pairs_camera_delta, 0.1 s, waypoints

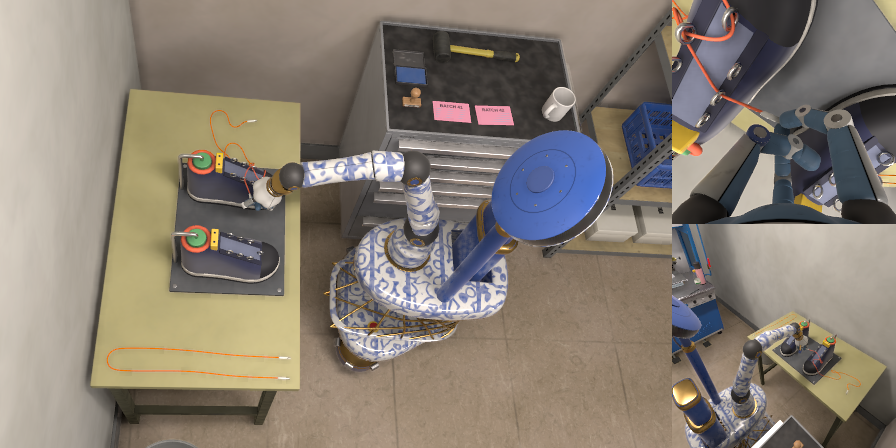R -253 -65 2043, -54 25 80, 9 97 -25, 12, tips 0 28 100, 7 -1 134, -7 1 134. Base. Camera 1962, 17 -43 -89

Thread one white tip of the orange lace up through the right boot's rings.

position x=+74 y=+75 z=+60 rotation rx=+11.3 ry=+1.3 rz=-53.0 grip=-12 thumb thumb_x=+0 thumb_y=+0 thumb_z=+0 index index_x=-10 index_y=+0 index_z=-6 middle middle_x=+11 middle_y=-2 middle_z=-7 | base forward=+0 left=-1 turn_left=+0.0
